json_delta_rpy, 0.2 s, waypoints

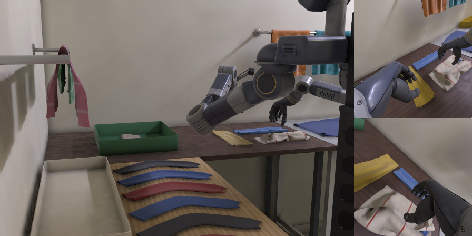R 540 -299 87, 12 5 -99, 99 -9 12, 57, tips 15 11 125, 21 83 126, 4 83 125, -13 83 121, -28 86 109. L 543 -63 172, -7 -39 -92, -87 48 -14, 23, tips 15 -28 124, 21 -65 125, 4 -66 125, -12 -66 122, -28 -68 109. Base. Camera -795 1116 468, 83 -52 -19, -53 -85 0

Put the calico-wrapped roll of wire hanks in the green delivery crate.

{"right": {"position": {"x": -8.8, "y": 4.4, "z": -8.4}, "rotation": {"roll": -0.5, "pitch": 7.4, "yaw": -3.3}, "grip": 0.60, "thumb": {"thumb_x": -0.2, "thumb_y": 0.0, "thumb_z": 0.0}, "index": {"index_x": 0.7, "index_y": 0.0, "index_z": 0.0}, "middle": {"middle_x": 0.0, "middle_y": 0.2, "middle_z": 0.0}, "ring": {"ring_x": 0.0, "ring_y": -0.1, "ring_z": 0.0}, "little": {"little_x": -0.1, "little_y": -0.2, "little_z": 0.3}}, "left": {"position": {"x": -0.1, "y": -0.3, "z": 0.0}, "thumb": {"thumb_x": 0.0, "thumb_y": -0.1, "thumb_z": 0.0}, "index": {"index_x": 0.5, "index_y": 0.3, "index_z": -0.5}, "middle": {"middle_x": 0.0, "middle_y": -0.1, "middle_z": 0.0}, "ring": {"ring_x": 0.0, "ring_y": 0.1, "ring_z": 0.2}, "little": {"little_x": -0.2, "little_y": 0.0, "little_z": 0.1}}, "base": {"forward": -0.1, "left": 0.0, "turn_left": 0.0}}
